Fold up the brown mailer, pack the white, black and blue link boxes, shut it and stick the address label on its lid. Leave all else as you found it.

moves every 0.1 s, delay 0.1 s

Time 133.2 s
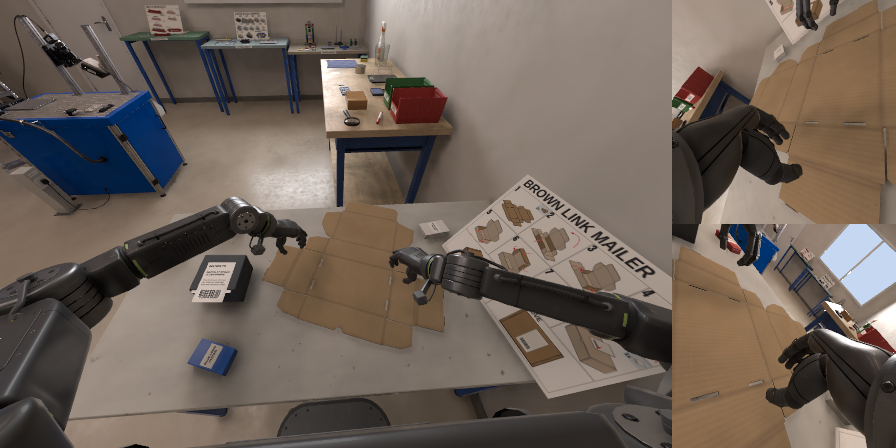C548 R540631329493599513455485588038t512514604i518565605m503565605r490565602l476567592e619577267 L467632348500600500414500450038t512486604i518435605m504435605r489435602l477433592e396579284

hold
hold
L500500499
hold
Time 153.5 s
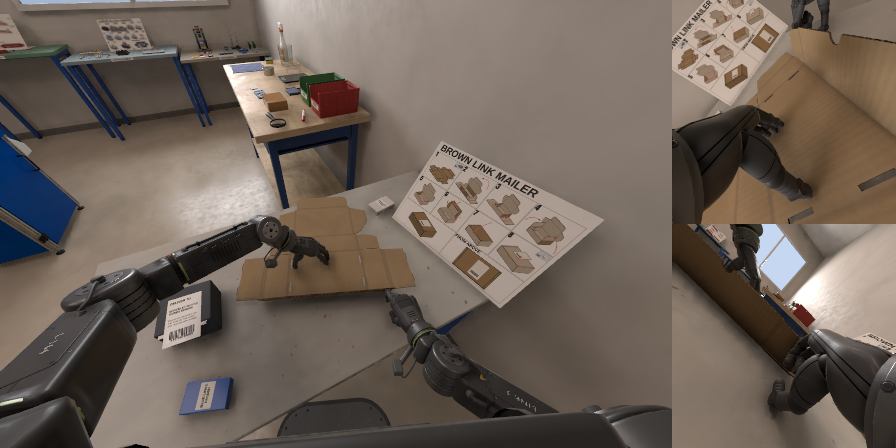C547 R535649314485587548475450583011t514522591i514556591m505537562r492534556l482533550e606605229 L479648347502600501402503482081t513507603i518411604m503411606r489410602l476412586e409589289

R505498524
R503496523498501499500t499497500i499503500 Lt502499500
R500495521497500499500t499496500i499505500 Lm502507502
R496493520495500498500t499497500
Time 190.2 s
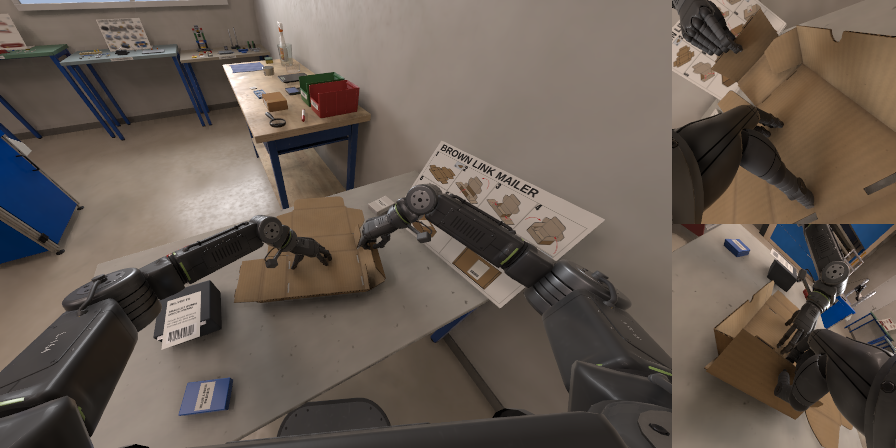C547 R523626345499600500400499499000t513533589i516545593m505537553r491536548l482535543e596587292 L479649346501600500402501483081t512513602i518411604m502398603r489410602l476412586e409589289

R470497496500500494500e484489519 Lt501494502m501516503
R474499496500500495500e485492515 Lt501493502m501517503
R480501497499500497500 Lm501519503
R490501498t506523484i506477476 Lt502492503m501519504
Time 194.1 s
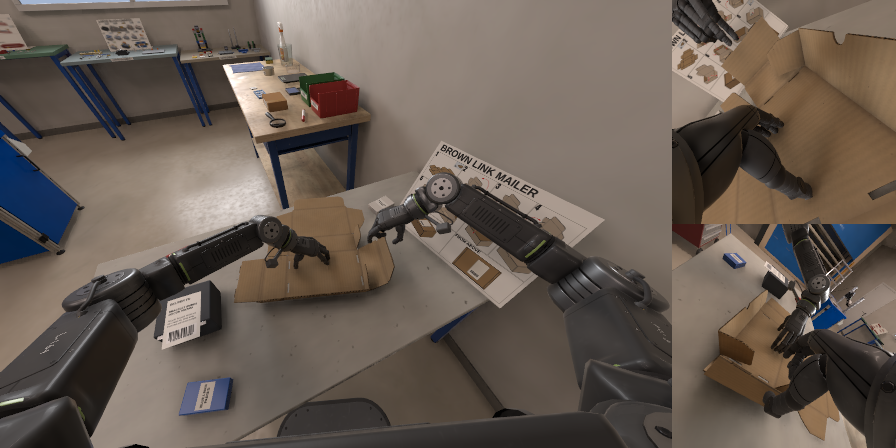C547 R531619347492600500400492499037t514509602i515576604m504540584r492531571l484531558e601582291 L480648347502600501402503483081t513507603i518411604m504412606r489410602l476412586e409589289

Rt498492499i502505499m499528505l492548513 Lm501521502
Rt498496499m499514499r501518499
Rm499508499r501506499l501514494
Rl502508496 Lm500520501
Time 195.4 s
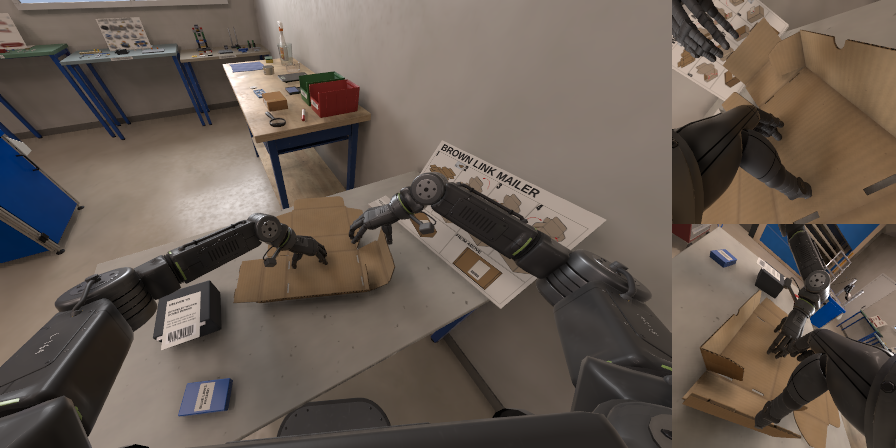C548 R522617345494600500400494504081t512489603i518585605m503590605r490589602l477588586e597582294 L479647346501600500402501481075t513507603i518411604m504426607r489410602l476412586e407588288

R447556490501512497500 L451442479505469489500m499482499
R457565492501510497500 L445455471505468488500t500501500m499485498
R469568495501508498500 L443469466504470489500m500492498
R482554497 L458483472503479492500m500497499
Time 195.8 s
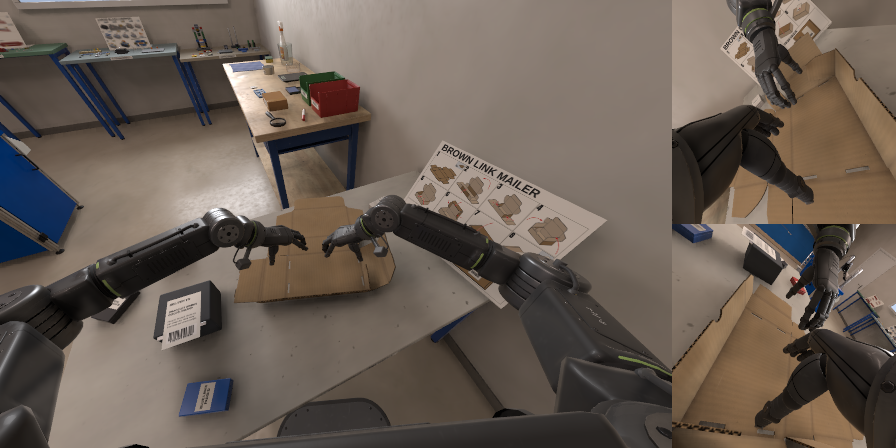C548 R502634342499600499402499520081t512489603i518585605m503590605r490589602l477588586e586590297 L464627340510599508414513450081t513511603i518411604m503413606r489410602l476412586e388580273

R492535498 L477491483
R499520499 L494497493500496498500
R501513499 L500499498
R502510499
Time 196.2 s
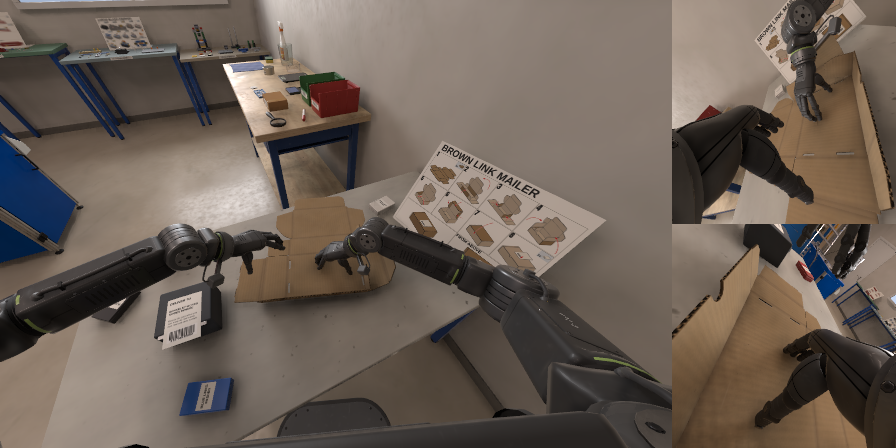C548 R497648342500600500403500524081t512489603i518585605m504589605r490589602l477588586e581597296 L453623334515598513426520435081t513511603i518411604m503410605r489410602l476412586e379575260

Ri500504498
Ri500505498
Rt501501500m499500502
Ri500506498
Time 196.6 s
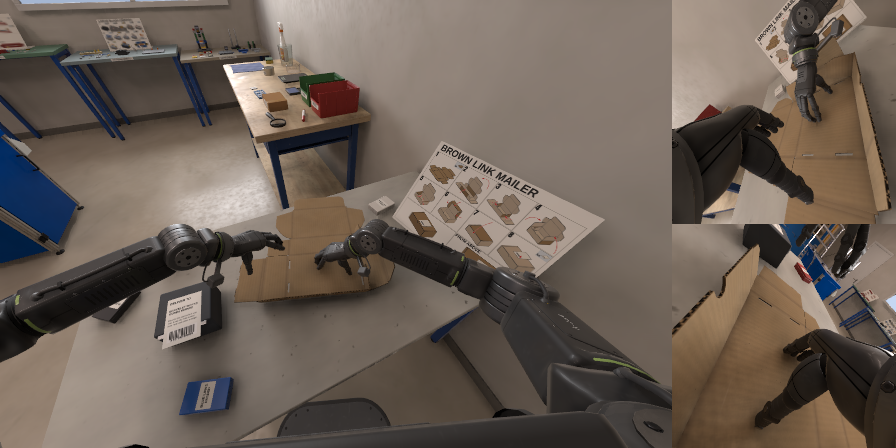C547 R497649342498600501403498524081t512489603i518586605m504590604r490589602l477588586e581597296 L453623334515598513427520435081t513511603i518411604m503410605r489410602l476412586e379575261

Ri500506498
Rm499500502
Ri499500500
Ri500498501m498500503 L500501501e500497502
Rt501502501
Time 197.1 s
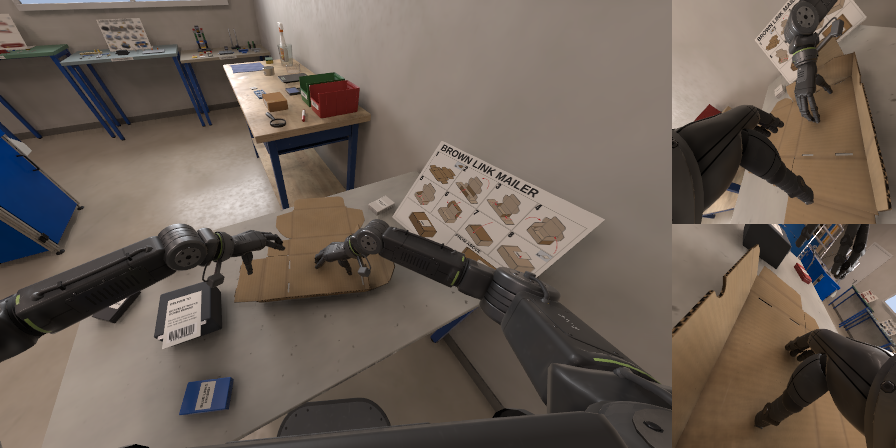C547 R497649342498600501403497524081t513489603i518592603m504590604r490589602l477588586e581597296 L453623334515598513426520435081t513511603i518411604m503410605r489410602l476412586e379575261

L500501502
Rt501502500
Rt501502500
Rt501502500m498501501
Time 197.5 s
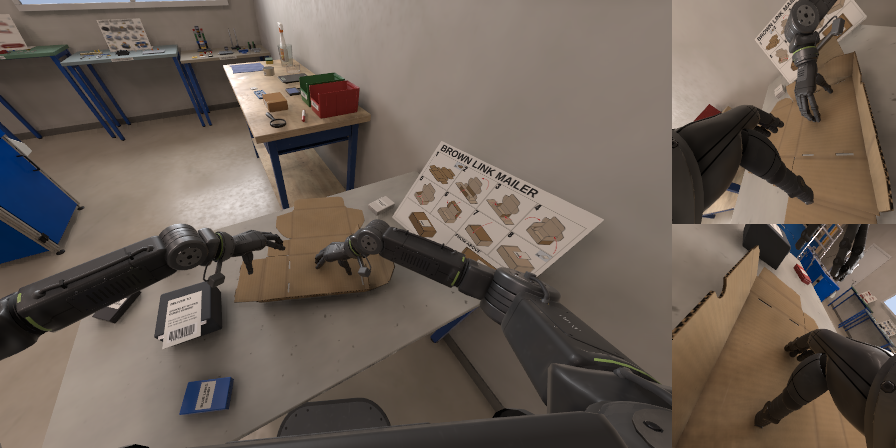C547 R497649342497600502403497523081t513489603i518590604m504589606r490589602l477588586e581597296 L453623335515598513426520435081t513511603i518411604m503410605r489410602l476412586e379575261

Rt501503501
Rt501503501
Rt501504501
Rt501505501 Li499500500m500511500r500504501
Rt501504500 Li497500500m500533493r500524499l501512505
Rt500503500m497501500 Li496500500m501548473r501551481l504538502
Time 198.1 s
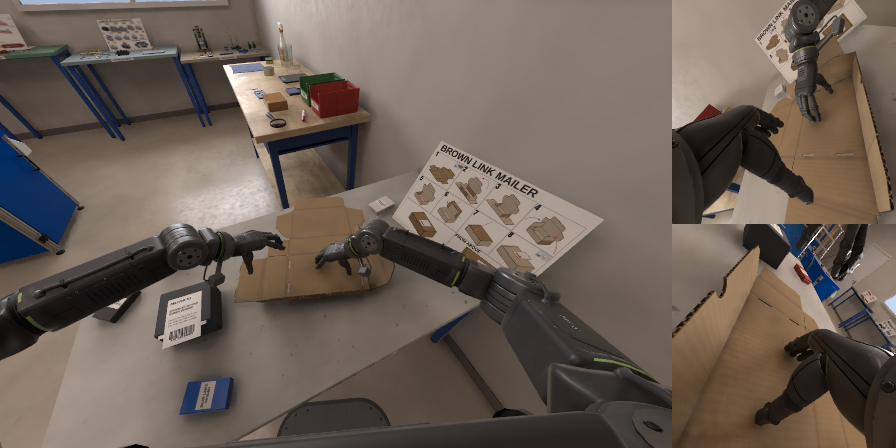C547 R497649342497600502403497523081t513491603i518590604m504590606r490589602l477588586e581597296 L453623335515598513426520435081t513511603i517411604m503417605r489412603l476413586e379575262

Li496500500m502540461r502550459l506553481
Lm502520466r503530456l504541462
Rt500503501 Ll503517464
Lm500501493l501501480
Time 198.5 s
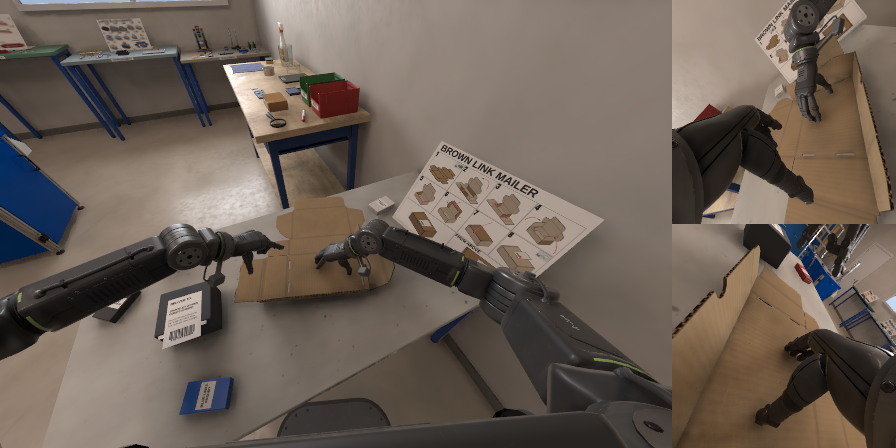C547 R497649342498600501403498523081t513491603i518590604m503590605r490589602l477588586e581597296 L453623335515598513427520435061t513511603i513412604m505463566r492467562l482468562e379575261

Lr500499497l500499494
Lm500500499r500500499
Lr500500499l500500499
hold
Rt500502500
Rm498501502
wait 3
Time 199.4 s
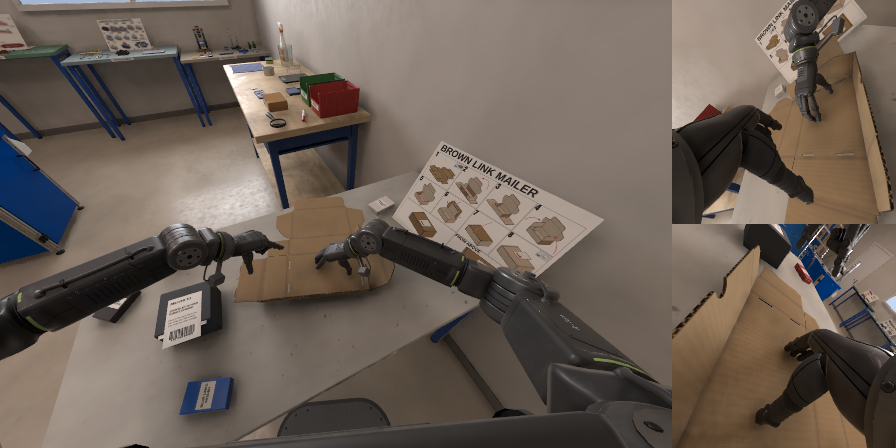C547 R497649342498600501403498523081t513492603i518590604m503590605r490589602l477588586e581597296 L453623335515598513426520435060t513511603i513412604m505463562r492466556l482467550e379575261

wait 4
L499502494501496500500t500498500i500501500
Rm497500501 L498503488503493499500t500494502i500506502
L497503483504491499500t500476504i500524503m500500498r500500498l500500498
L498503482504490498500t500492502i500504501m500500499r500499500l500500499
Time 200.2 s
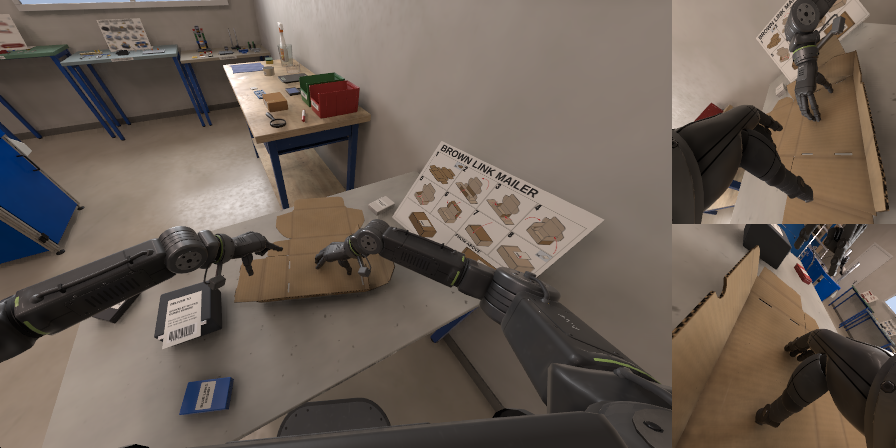C547 R497649342497600501403497523081t513492603i518590604m504590605r490589602l477588586e581597296 L453623333515598514429521433056t513508604i513416605m505463562r492466556l482467550e378575260

L498503482504490498500t500484501i500511501m500500498r500500499l500500498
L499503482503490498500t500507497i500491496m500500501r500500501l500500501
L498504482504490498500t500503498i500498498
L499504482504491498500t500494500i500507500m500500499r500500499l501500500
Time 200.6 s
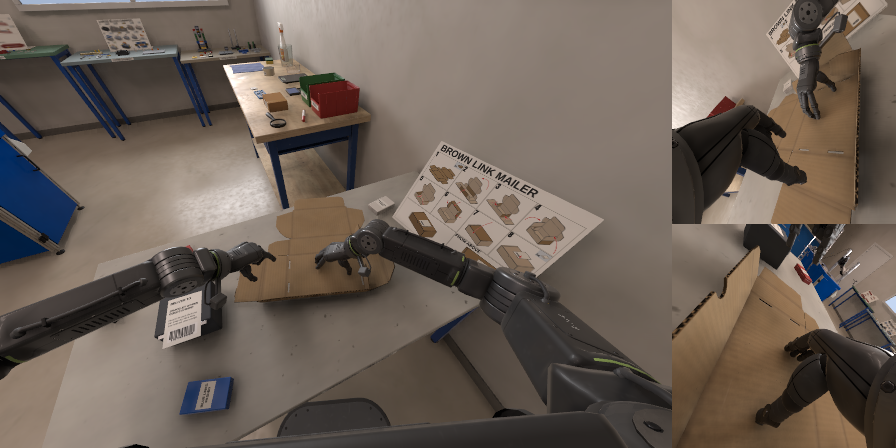C547 R497649342498600501403497523081t513492603i518590604m503590605r490589602l477588586e581597296 L452624327515597521437525426035t513493606i513428607m505463561r492466555l482467549e376575253

L498504482504491498500t500504498i500497497m500500501r500500501l501500500
L499503482504490498500t500502494i500499493
L499504482503490498500t500504493r500500501
L499505483504490498500t500500493i500500493
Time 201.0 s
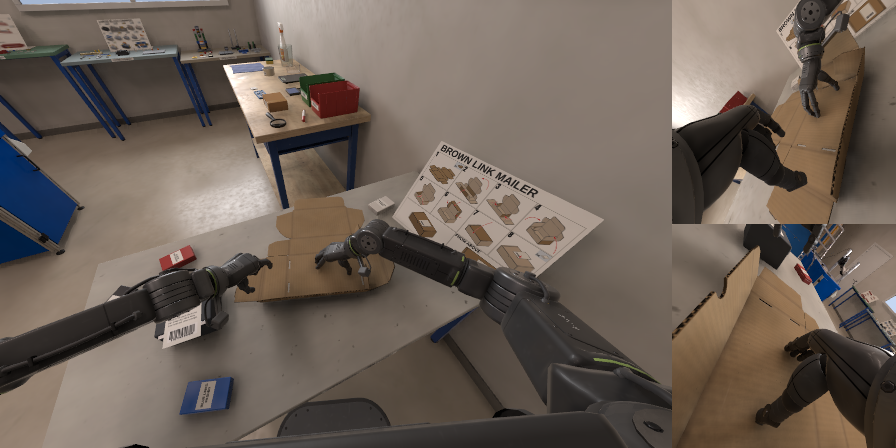C547 R497649342498600501403497523081t513491603i518590604m503590605r490589602l477588586e581597296 L452625322515595527446530421040t513497604i513426603m505463562r492466555l482467550e375576247

L499506483504490498500t500496493i500503494
Rm498501501 L500506484504490498500t500492499i500507500m500500499r500500499
L500507484504490498500t501481497i502518497m500500497r500500498l500500498
L501508485504490498500t500498496i500503496m499500500r499500500l500500501
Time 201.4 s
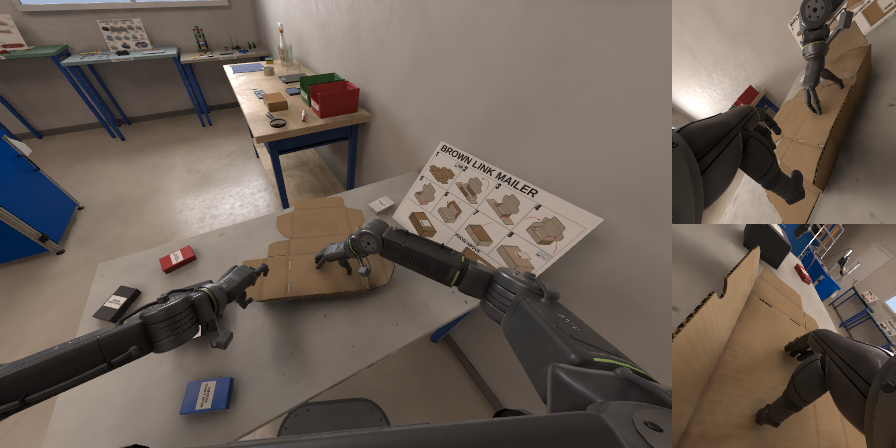C547 R497649342498600501403497523081t513492603i518590604m503590605r490589602l477588586e581597296 L452627317513594532455534418037t513495596i513428596m505463562r492466556l482467550e375578241

L501509485504490498500t500502494m500500501r500500501l500500501
Rt501502501 L501509485504490498500t499506496i499496497r500500501e504511490
L502510486503490498500t500499498i500501499
L502511486504490498500i501505499
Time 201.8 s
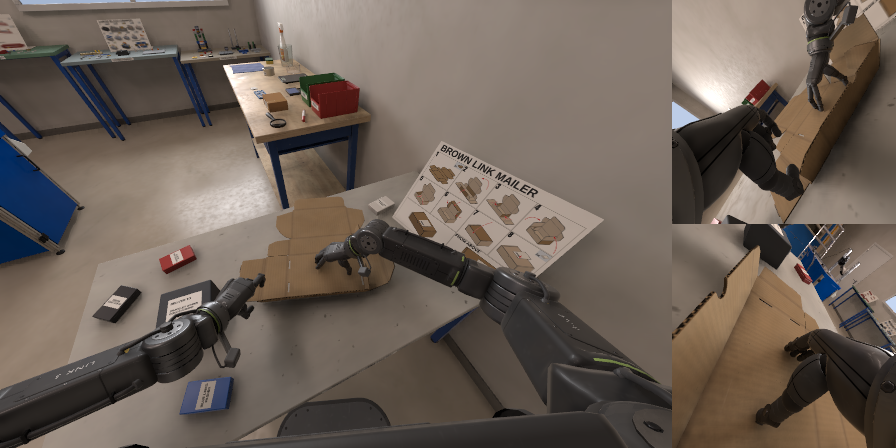C547 R497649342498600501403497523081t513492603i518590604m503590605r490589602l477588586e581597296 L452629312512592538466539415028t513489592i513433592m505463562r492466556l482467550e376582236

L502512486503490498500t501495500i501504500
Rm498501501 L502512486504490498500t500495500i500505500
L502511487504490498500t500496500i500504500
L502512488504490499500t500495500i500505500
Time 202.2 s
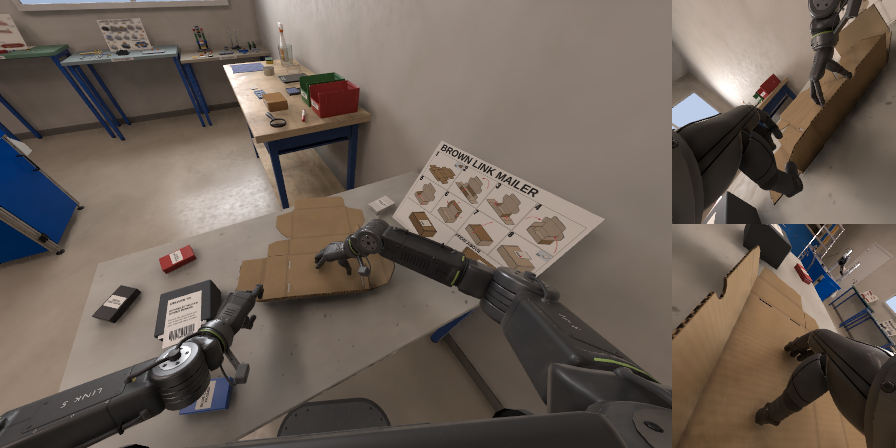C547 R497648342498600501403497523081t513492603i518590604m503590605r490589602l477588586e581597296 L452633306509590543478544413022t514485591i514438591m505463562r492466556l482467550e378586233

L502512490504490499500t500499500
Rt501502500 L502516494503491499500t500498500
L502530503502493499500t501497500i500501500
L502543511501496499500i500501500
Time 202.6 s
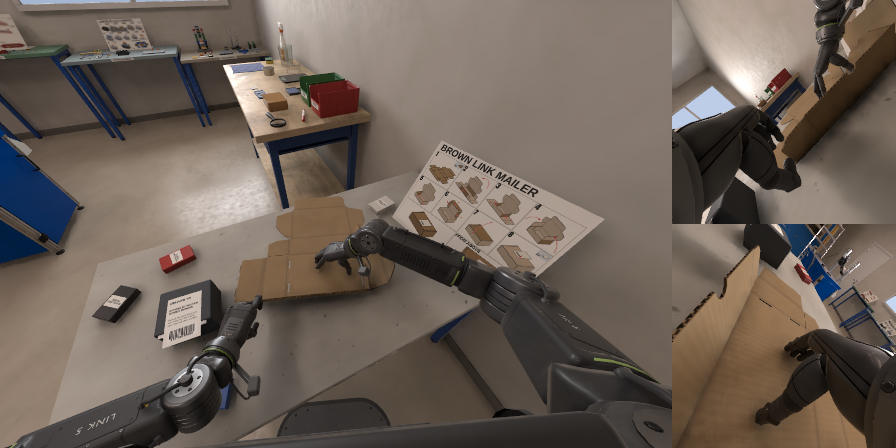C547 R497648343498600501403497523081t513492603i518590604m503590605r490589602l477588586e581597296 L453636303506588548487548413016t513481591i514443591m505463562r492466556l482467550e381593228

L502539512t501495498i501507498m500500499r500500499l500500499
Rt501502501m499500501 Lt500499500i500501500m499500500r500499500l500500499
L500508503t500497499i500503499m500500499r500500499
Lt500501501i500497501m500500501r500500501l500500501
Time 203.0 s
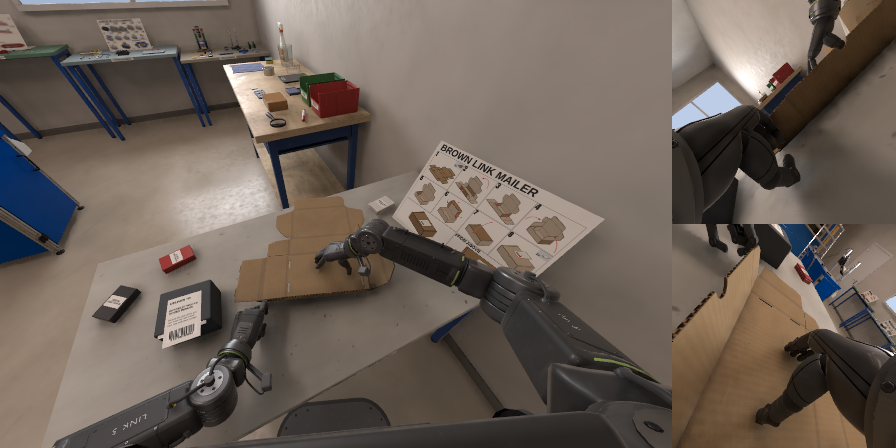C547 R497648342498600501403497523081t513492603i518590604m503590605r490589602l477588586e581597296 L453648306504587550492550414009t514477590i515447591m505463562r492466555l482467550e387600227

hold
Rt501502500
hold
hold
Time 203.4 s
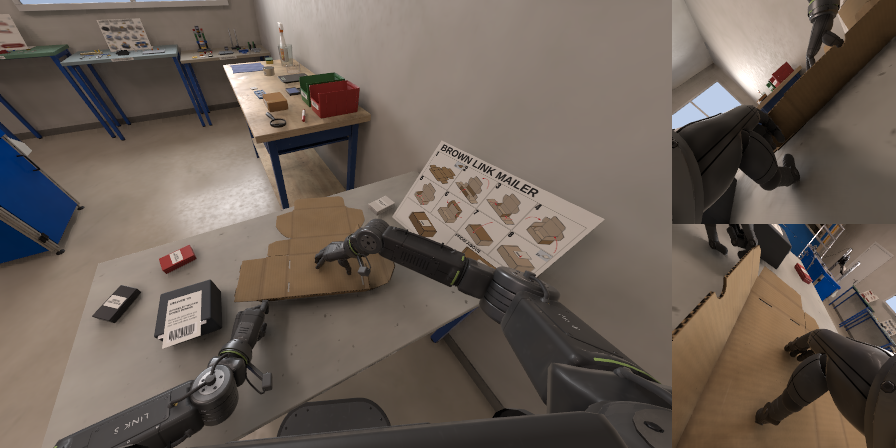C547 R497648343498600501403498524081t513492603i518590604m503590605r490589602l477588586e581597296 L453648306504587549492550414010t514477590i515445591m505463562r492466556l482467550e387600227

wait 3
Rm498500501 Lt500502500
hold
L499501502
L495501510
L491500519t500503500i499498500
L489499524
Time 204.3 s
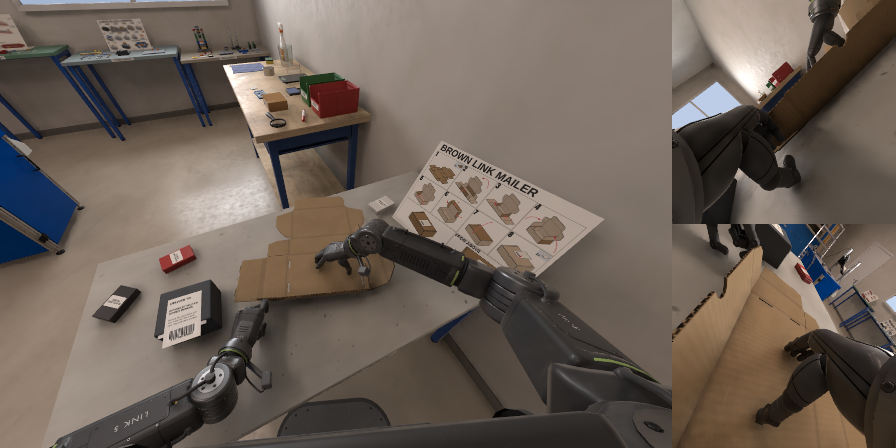C547 R497648343498600501403498523081t513492603i518590604m503590605r490589602l477588586e581597297 L453648307504587549492549413012t515478590i515444591m505463563r492466556l482467550e387600228

L491498524498500500500t499504500i499496500
L495496522497500500500t499505501i499495500
L499494522495500500500i499494500e499498520
L503492521494500501500t500503500i499493499
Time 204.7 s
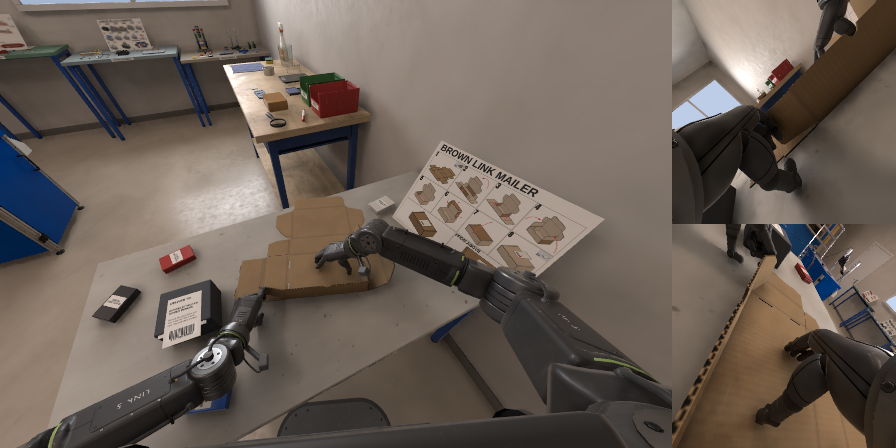C547 R497648343498600501403498523081t513492603i518590604m503590605r490589602l477588586e581597296 L450647314504588547492548412019t514483591i514440592m505463563r492466556l482467550e386600231

L507491519492500501500i499493500
L510491516490500501500t500504499i499492499
Rm498500502 L513489512488500501500t499503500i499493500
L515488507487500501500t499506501i499492500
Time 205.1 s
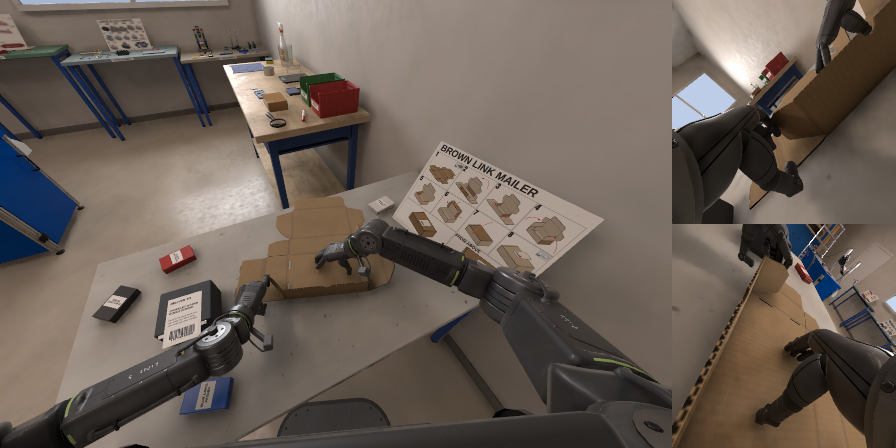C547 R497648342498600501403498523081t513492603i518590604m503590605r490589602l477588586e581597296 L452645320503592539492539408026t514487590i513432591m505463563r492466556l482467550e387600239

L517486502486500501500i499493500
L517486498485500501500t499506504i499491504
L516486495485500502500
L515489495487500502500i500496504
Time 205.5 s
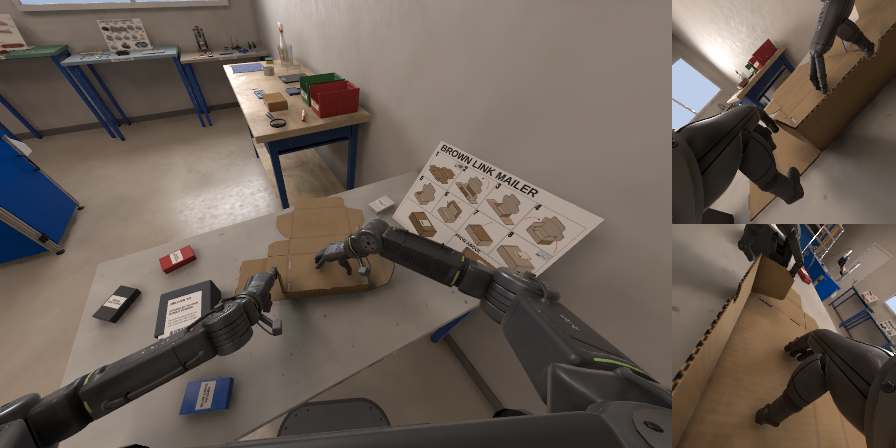C547 R497648342498600502403497523081t513492603i518590604m503590605r490589602l477588586e581597296 L458641320502597524492524403038t512493593i511422593m505463563r492466556l482467550e389602247

L514492496491501501500t500501501i501500503
L514495497i501503502
L515497498497501500500t500498498i501507499
L516499498t500499500i501507501r500500499
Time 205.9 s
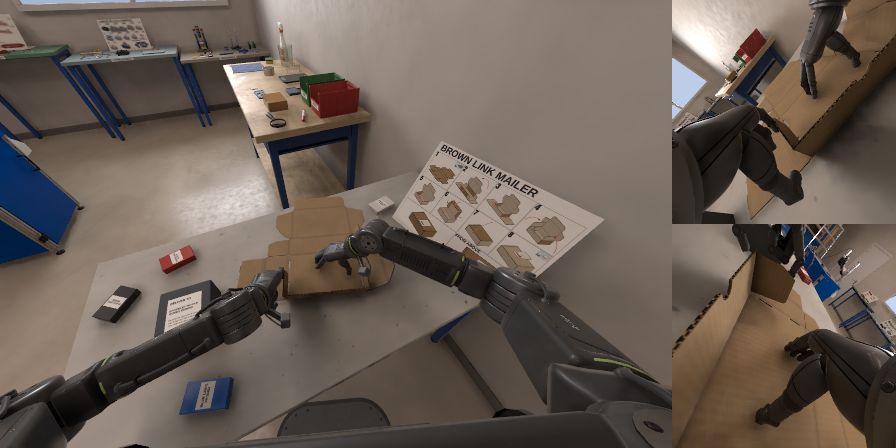C547 R497648342498600501403497523081t513492603i518590604m503590605r490589602l477588586e581597296 L462638318501599515491515402040t512494595i512421597m505463563r492466556l482467550e393604252

L517500500499500500500t501494500i502510500m500500498r500500498l500500498
L517501500t501490499i502513499m500500497r500500497l501500498
L517502500t501490499i502512498
Rm498500501 L517502499t501490498i501511498m500500497r500500498l501500498e524522491
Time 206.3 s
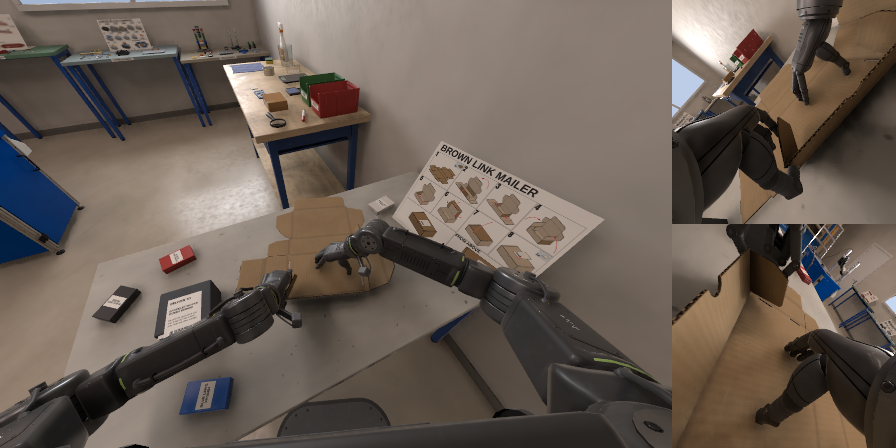C547 R497648342498600501403497523081t513492603i518590604m503590605r490589602l477588586e581597296 L468638318501599513491514401026t513487594i513434596m505463560r492466554l482467549e397607255

L514502499t501491499i501508499m500500497r500500498e535533474
L510503498t501490497i501509495r500500498l500500498e539536465
L507504497t502485493i503513491m500500497r500500498l500500498e537531466
L506504497i502510492r500500498e528521476
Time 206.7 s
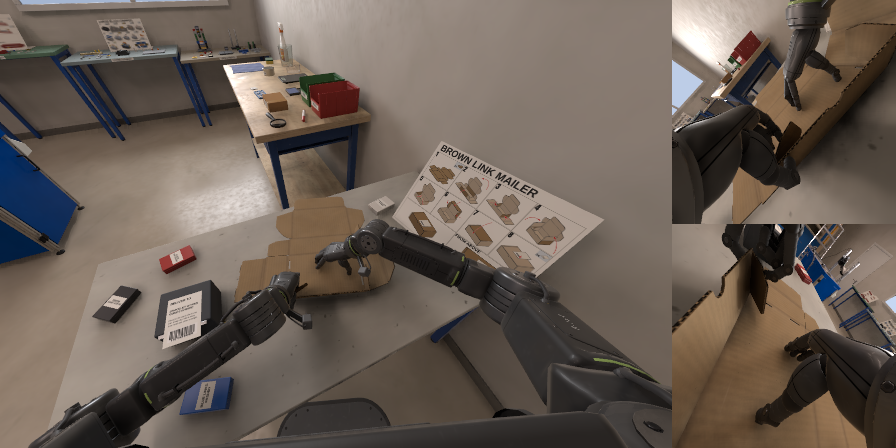C547 R497649342498600501403497523081t513492603i518590604m503590605r490589602l477588586e581597296 L472639318501599513491513401014t513479593i514443594m505463557r492466552l483467547e407616249

L506503498i501506497m500500498r500500498l500500498e519513485
Rt500502500 L505503499t501496499i500501501m500500498r500500498
L506503499m500500498r500499498l500499498
L505503499t501497499i500502500m500499498
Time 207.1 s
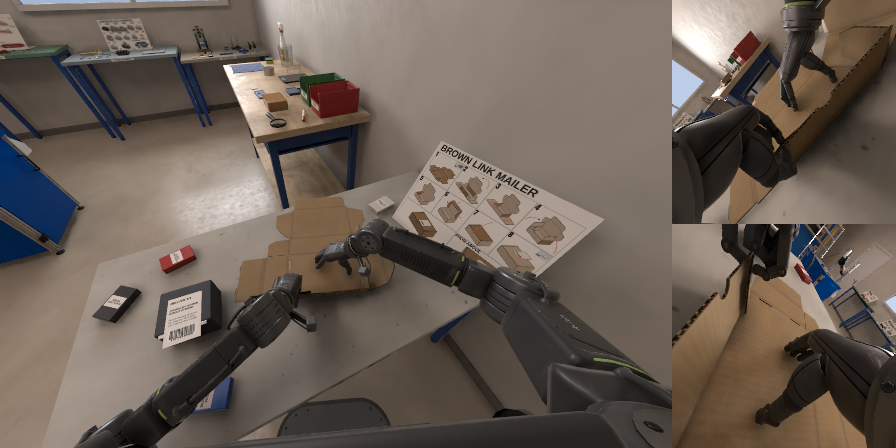C547 R497648343498600501403497523081t513492603i518590604m503590605r490589602l477588586e581597296 L474639317501599514491514401001t515470588i516450589m505463554r492467549l482467545e414621243

L504503500t501492497i501508498
L503502502t501491496i501509497r499499499l500499499
L503502503t501490496
Li501508498
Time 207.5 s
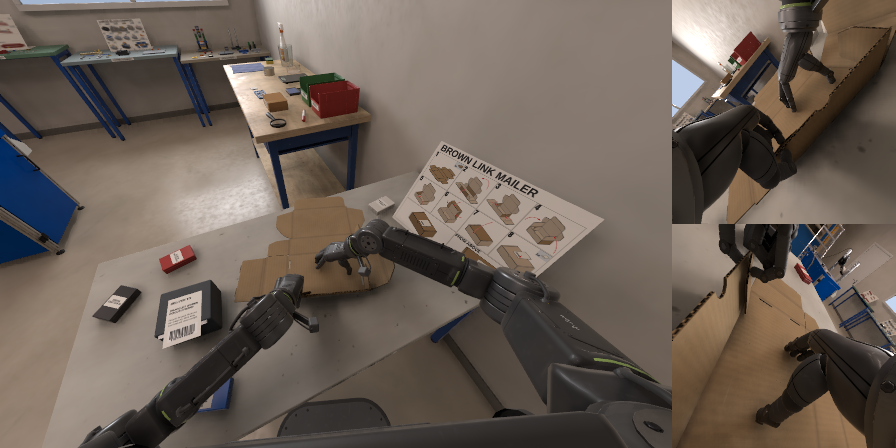C547 R497648343498600501403497523081t513492602i518590604m503590605r490589602l477588586e581597296 L475640317501599514491514401002t515470589i515450590m505462553r492465548l482466543e415622243

Lt501493497i501506498
L501502502t500498499i500502499
L500501502t500501500i500500499
L497499503500503500500i500499500
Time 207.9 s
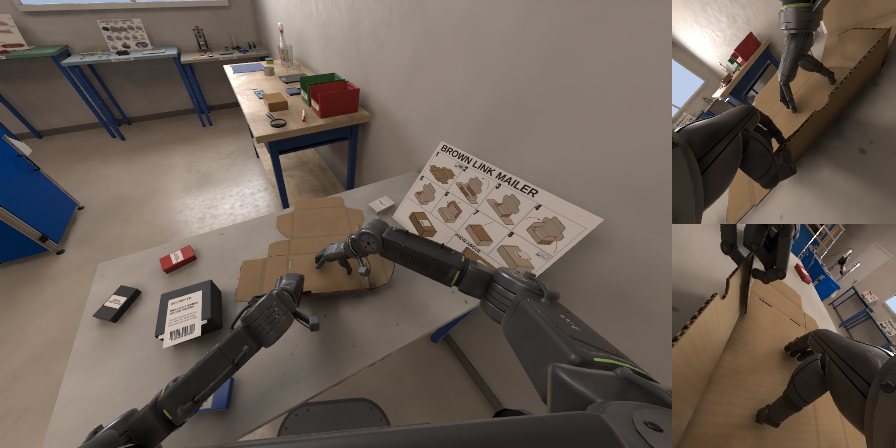C547 R497648343498600502403497524081t513492602i518590604m503590605r490589602l477588586e581597296 L475640317501599514491514401002t514471589i515450590m505462553r491465547l482465543e416622244

L494496504500506500500i500499500
L490492504500510500500t501500500
Rm499499500 L487490504500514500500t500502500i500498500
L484487503500517500500t499509501i499491500m500501503r500500501l500500501
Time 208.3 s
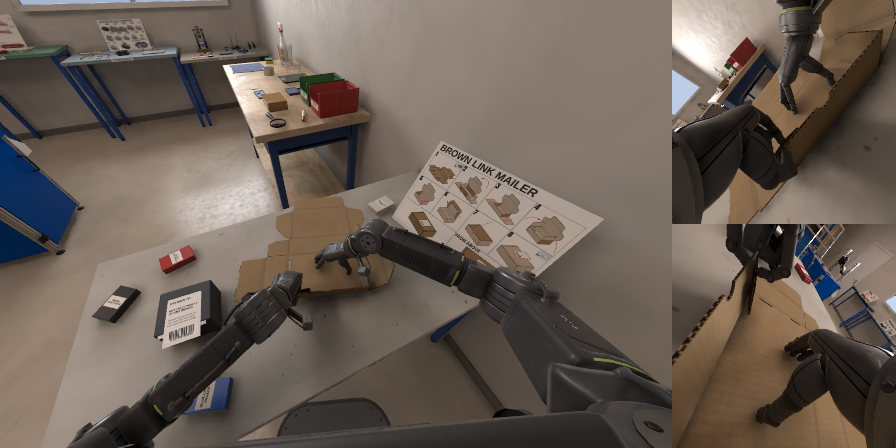C547 R497648342498600501403498523081t513493603i518590604m503590605r490589602l477588586e581597296 L473638318502599514484514402005t515472590i515448590m505462553r491465547l482465543e412620244

L482483501500519500500t499505500i499495500m500501504r500500503l500500502
Rm499499501 L480477498500521500500t499510500i499491501m500500505r500501503l500501502
L478475499500524500500i499496501m500500505r501502503l501502504
Rm498499502 L473483516500526499500t499508500i499493501m500500505r500501504l500501503
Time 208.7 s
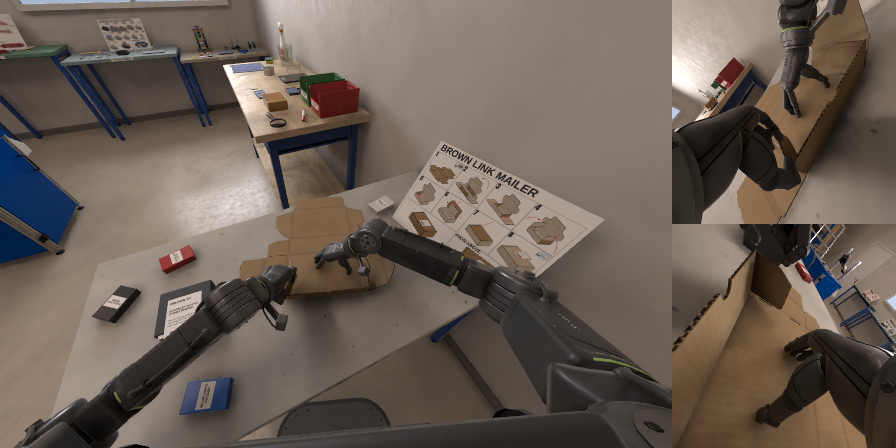C547 R497649342499600501403498524081t513492602i518590604m504590604r490589602l477588586e581597296 L468632318505599513463514408018t514482590i514440591m505463557r491466550l481466545e401613246

L468494536501527498500t500502500i500498500l500500503
L463502554502526496500t500502500i500497500m500500502r500499503l500500502
Rm498499502 L461506561503526495500t500502500i500498500m500500501r500500502
L462510565503525495500
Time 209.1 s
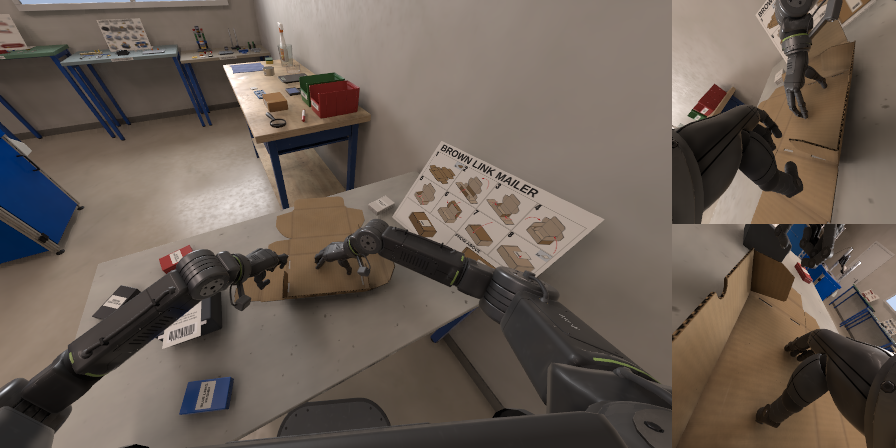C547 R497648342498600501403498524081t513492602i518590604m503590605r490589602l477588586e581597296 L458630329510599512437515424024t514486590i514435591m505463562r492466554l482467549e389600251

Rm498499502 L466515566504525495500i499498500r500500501l501500501e515495541
L472522566504525496500
L479528564504525496500t500501500i500498500
Rm498499502 L488538555504523496500i500499500
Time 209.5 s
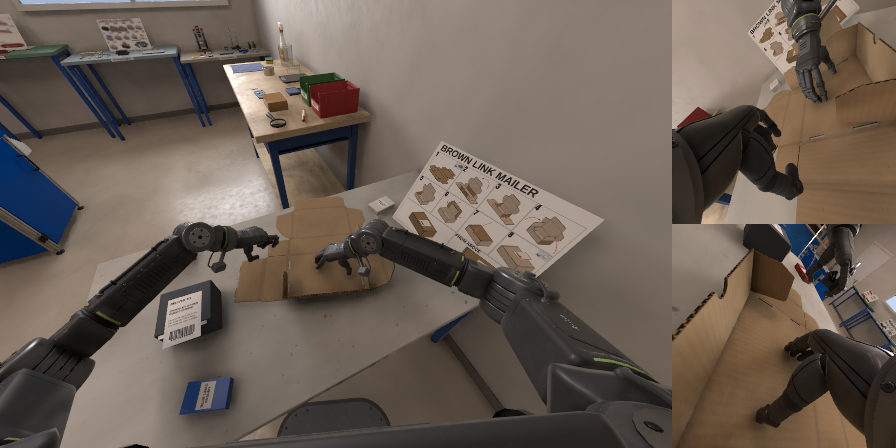C547 R497649342498600501403498523081t513492602i518590604m503590605r490589602l477588586e581597296 L447636350518598511419521446027t513488590i513433591m505463562r492466555l482467550e392596264

L495544544503518497500
L501536526502511499500
L502521512501505500500
hold
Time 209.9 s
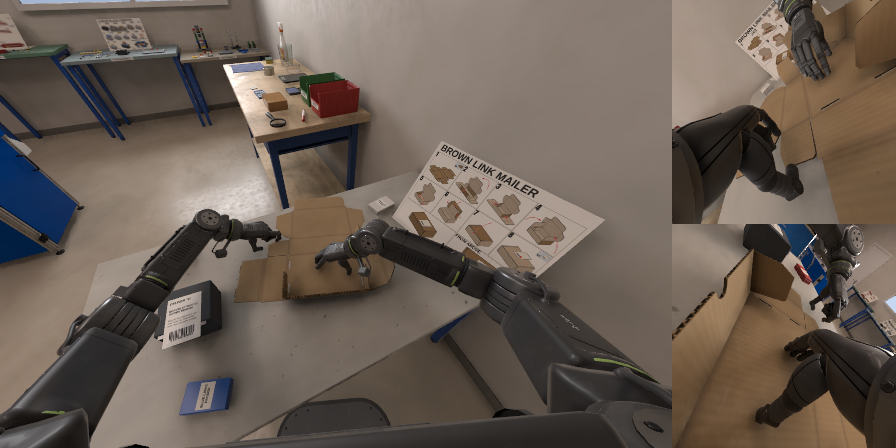C547 R497648342498600501403497523081t514492602i518590604m504590605r490589602l477588586e581597296 L445648364524597509411526463028t513489590i513432591m505463562r492466555l482467550e408598281

L500503500
hold
hold
hold
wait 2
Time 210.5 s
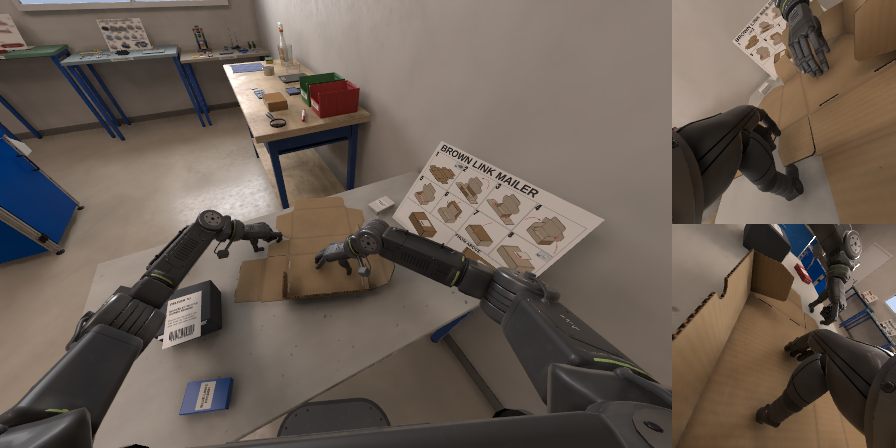C547 R497648342498600501403497524081t513492602i518590604m503590605r490589602l477588586e581597296 L445649364524597510410526464028t513489590i513432591m505463562r492466555l482467550e410598282

hold
Rm498500501
hold
hold
hold
hold
hold
hold
Rt499501500
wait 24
L503504500
L506507500500501500500
L508508501
L508505501
L507502501
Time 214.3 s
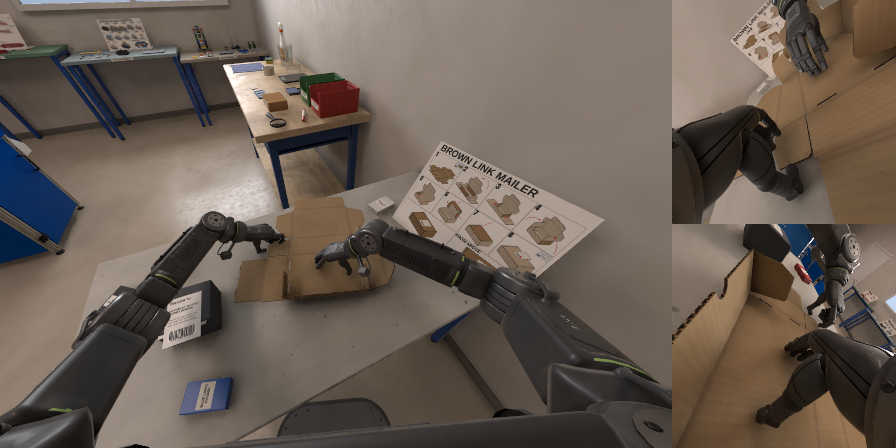C547 R497649342498600501403497524081t513492602i518590604m503590605r490589602l477588586e581597296 L447650364524597509410526464028t513489590i513432591m505463562r492466555l482467550e411599283

L507502501
hold
hold
Rm499501501 Lt500499500
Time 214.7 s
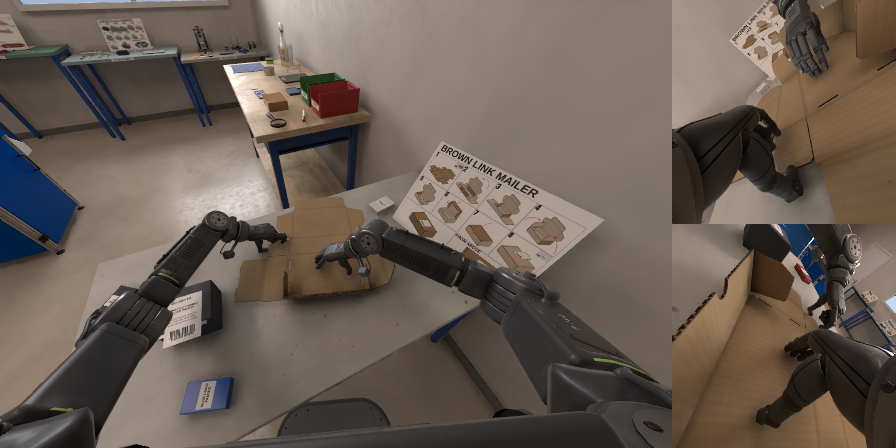C547 R497649342498600501403497524081t513492602i518590604m503589605r490589602l477588586e581597296 L449650365523597509410525464030t513490591i513432591m505463562r492466555l482467550e412599284

L503501500
L504499500t500498500
L504497500
L504494501
L504491500t501497499
L504489500t501496498
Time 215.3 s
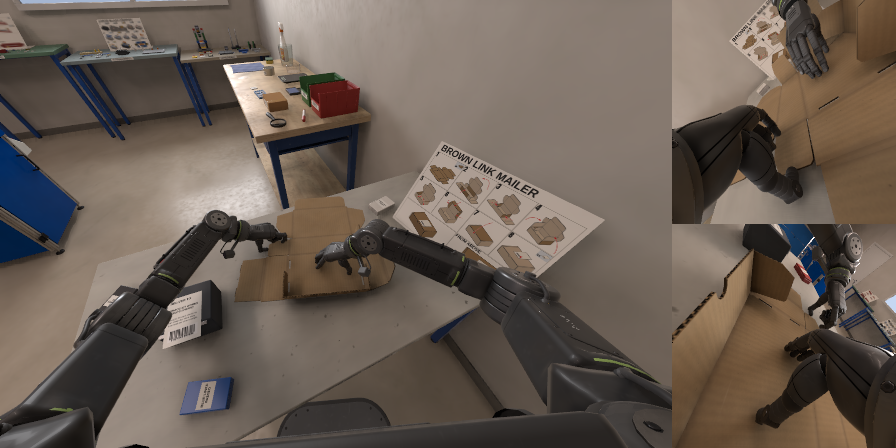C547 R497649342498600501403497524081t513492602i518590604m503589605r490589602l477588586e581597296 L449650364524597509410525465031t512491592i513432591m505463562r492466555l482467550e412599283

Rm499502501 L505488500
L506488501
L508488501t502496498
L509488501
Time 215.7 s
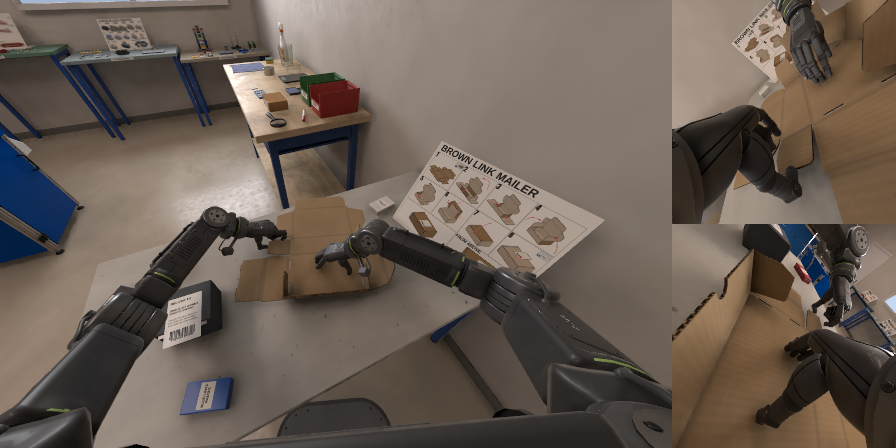C547 R497649342498600501403497524081t513492602i518590604m503589605r490589602l477588586e581597296 L449646364523597509410525465030t512490591i513432591m505463562r492466555l482467550e410598283

L510489501
L510491501t503496498
L508495501
Rm500503501 L500499500t503497499
